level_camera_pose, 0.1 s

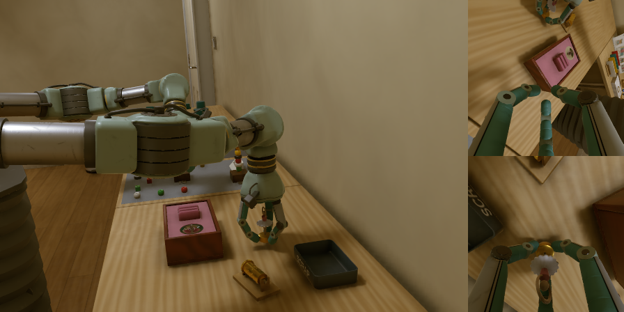R 40 425 838, 0 100 0, -66 0 75, 22, tips 0 -21 146, 16 9 146, -15 8 146. L -150 315 1024, 12 74 -66, 13 -67 -73, 21, tips 0 18 147, 16 -10 147, -16 -9 147. Camera 453, -2 28 96, 100 6 0
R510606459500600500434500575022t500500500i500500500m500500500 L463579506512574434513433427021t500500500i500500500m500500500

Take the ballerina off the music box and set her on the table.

R510610459500600500434500576007t500512495i490491494m509492495
